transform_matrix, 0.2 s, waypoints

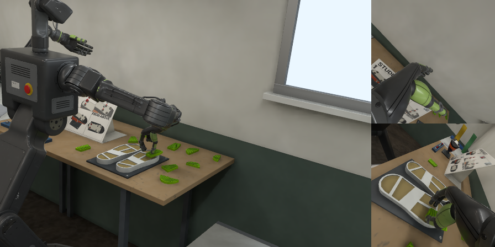R 374 -297 871, 2 1 -100, -5 100 1, 30, tips 15 24 125, 24 69 125, 7 69 125, -10 40 66, -21 39 59. L 517 269 1263, 43 -89 -16, -78 -45 43, 96, tips 15 12 123, 21 -106 124, 4 -106 125, -13 -107 122, -28 -104 102. Base. Camera -969 -1342 1545, 80 51 -30, 56 -82 9
right matrix: -0.999 -0.050 0.018 0.374 -0.050 0.999 0.012 -0.297 -0.019 0.011 -1.000 0.871; gripper: 0.030; thumb: 0.015 0.024 0.125; index: 0.024 0.069 0.125; middle: 0.007 0.069 0.125; ring: -0.010 0.040 0.066; little: -0.021 0.039 0.059
left matrix: 0.451 -0.784 0.426 0.517 0.059 -0.450 -0.891 0.269 0.891 0.427 -0.157 1.263; gripper: 0.096; thumb: 0.015 0.012 0.123; index: 0.021 -0.106 0.124; middle: 0.004 -0.106 0.125; ring: -0.013 -0.107 0.122; little: -0.028 -0.104 0.102
base: 0.000 0.000 0.000

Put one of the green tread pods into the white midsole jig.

right matrix: -0.999 -0.050 0.018 0.385 -0.050 0.999 0.012 -0.297 -0.019 0.011 -1.000 0.879; gripper: 0.049; thumb: 0.015 0.013 0.125; index: 0.024 0.080 0.125; middle: 0.007 0.081 0.125
left matrix: 0.450 -0.785 0.426 0.517 0.059 -0.450 -0.891 0.269 0.891 0.426 -0.156 1.263
base: 0.001 0.000 0.000
